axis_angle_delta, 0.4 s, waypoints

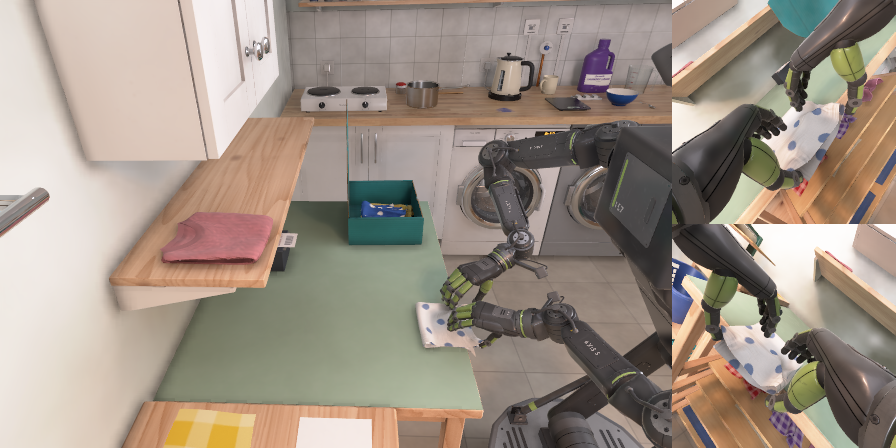R 407 -54 844, 41 22 -88, 78 42 47, 67, tips 15 6 124, 21 88 125, 4 88 125, -13 88 122, -27 90 109. L 408 40 842, 40 -22 -89, -78 43 -46, 67, tips 15 -6 124, 21 -88 126, 4 -87 126, -13 -88 122, -27 -90 109. Base. Camera 667 852 1625, 6 -86 -51, -100 -5 -3

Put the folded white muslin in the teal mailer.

right position: -0.1 0.0 0.2; rotation: 0.34 -0.93 -0.13 1.9; gripper: 6.7; thumb: 0.0 0.0 0.0; index: 0.0 0.0 0.0; middle: 0.0 0.0 0.0; ring: 0.0 0.0 0.0; little: 0.0 -0.1 0.0
left position: -0.1 -0.1 0.2; rotation: -0.46 -0.81 0.38 1.9; thumb: 0.0 0.0 0.0; index: 0.0 0.0 0.0; middle: 0.0 0.0 0.0; ring: 0.0 0.0 0.0; little: -0.1 0.0 0.0
base: 0.0 0.0 0.0
